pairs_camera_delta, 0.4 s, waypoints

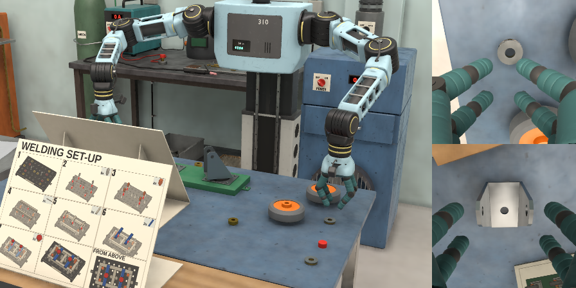R -371 -25 1889, 0 95 32, 76 21 -61, 73, tips 19 -45 131, 19 45 131, -19 45 131, -19 -45 131. L 323 153 1512, -1 94 33, -91 -14 39, 20, tips 19 19 131, 19 -18 131, -19 -19 131, -19 18 131. Base. Camera 1495, 1 -95 -33

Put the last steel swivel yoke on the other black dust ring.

R: position x=-2 y=+42 z=+11 rotation rx=+0.2 ry=-0.5 rz=+0.1 grip=-1 thumb thumb_x=+0 thumb_y=+2 thumb_z=+0 index index_x=+0 index_y=-3 index_z=+0 middle middle_x=+0 middle_y=-3 middle_z=+0 ring ring_x=+0 ring_y=+3 ring_z=+0 | L: position x=+0 y=+0 z=+0 grip=+1 thumb thumb_x=+0 thumb_y=+0 thumb_z=+0 index index_x=+0 index_y=+0 index_z=+0 middle middle_x=+0 middle_y=+0 middle_z=+0 ring ring_x=+0 ring_y=+0 ring_z=+0 | base forward=+0 left=+0 turn_left=+0.0
